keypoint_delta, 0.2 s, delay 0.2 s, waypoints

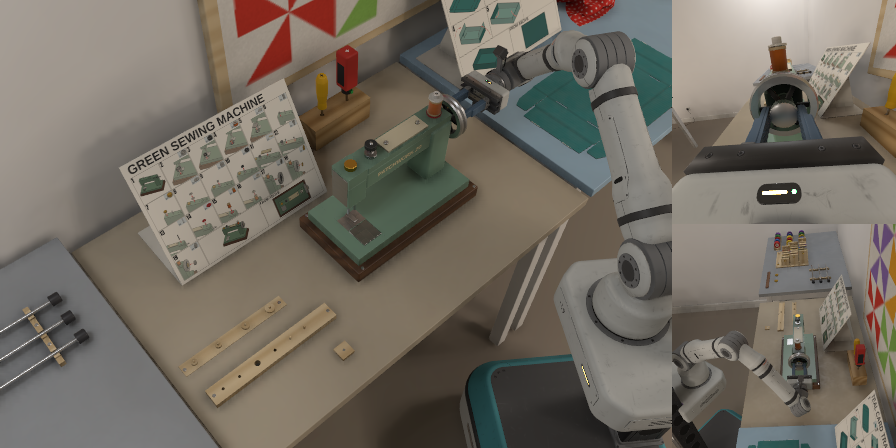R 283 1103 1179, -75 0 -66, -66 4 75, 38. Base. Camera 2079, 0 79 61, 100 0 0

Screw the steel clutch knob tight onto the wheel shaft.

R500499501468486537530515466 B500500500
